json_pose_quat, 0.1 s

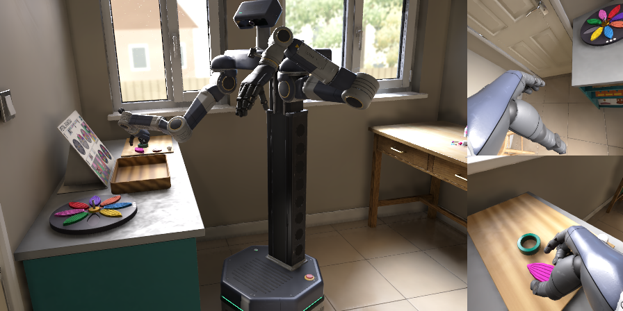R 312 -663 56, 0 -60 -80, -100 0 0, 35, tips 15 12 124, 15 81 125, 6 43 74, -10 41 66, -22 39 60. L 395 297 343, 0 0 -100, -100 0 0, 96, tips 15 12 123, 21 -106 124, 4 -106 125, -13 -107 122, -28 -104 102. Base. Camera 1234 1152 547, -63 -72 -28, -74 67 -4
{"right": {"position": [0.312, -0.663, 0.056], "rotation": [0.226, 0.672, -0.668, 0.225], "gripper": 0.035, "thumb": [0.015, 0.012, 0.124], "index": [0.015, 0.081, 0.125], "middle": [0.006, 0.043, 0.074], "ring": [-0.010, 0.041, 0.066], "little": [-0.022, 0.039, 0.060]}, "left": {"position": [0.395, 0.297, 0.343], "rotation": [0.000, 0.707, -0.707, 0.000], "gripper": 0.096, "thumb": [0.015, 0.012, 0.123], "index": [0.021, -0.106, 0.124], "middle": [0.004, -0.106, 0.125], "ring": [-0.013, -0.107, 0.122], "little": [-0.028, -0.104, 0.102]}, "base": [0.000, 0.000, 0.000]}

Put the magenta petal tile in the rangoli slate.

{"right": {"position": [0.311, -0.664, 0.051], "rotation": [0.238, 0.642, -0.695, 0.221], "gripper": 0.034, "thumb": [0.015, 0.013, 0.124], "middle": [0.006, 0.043, 0.075], "ring": [-0.010, 0.041, 0.065], "little": [-0.021, 0.039, 0.060]}, "left": {"position": [0.394, 0.297, 0.343]}}
